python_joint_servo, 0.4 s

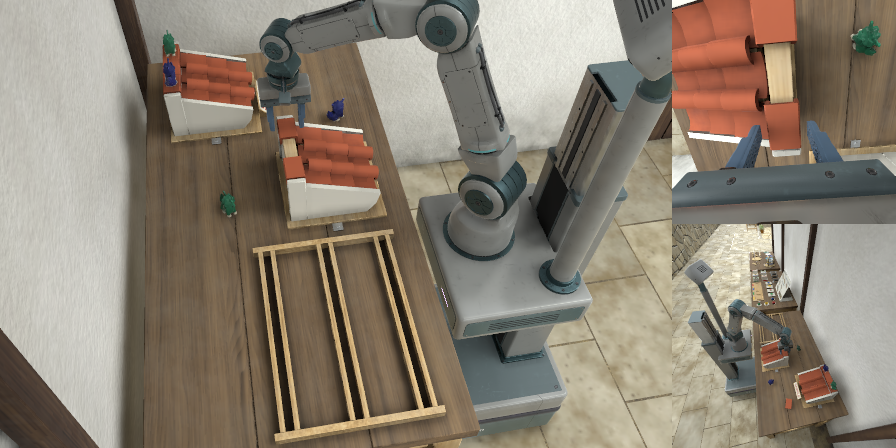R joints 47 19 16 99 -5 63 61, 466 -267 156, 0 1 -100, 100 1 0, 56. Torso joints 409. Base. Camera 545 830 1169, -11 -61 -79, -99 17 1
arm.servo_j([0.813, 0.338, 0.285, 1.722, -0.094, 1.099, 1.063])
arm.gripper.move(0.056)
torso.move(0.409)
base.move(0.000, 0.000, 0.000)

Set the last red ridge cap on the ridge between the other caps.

arm.servo_j([0.874, 0.392, 0.232, 1.553, -0.084, 1.212, 0.994])
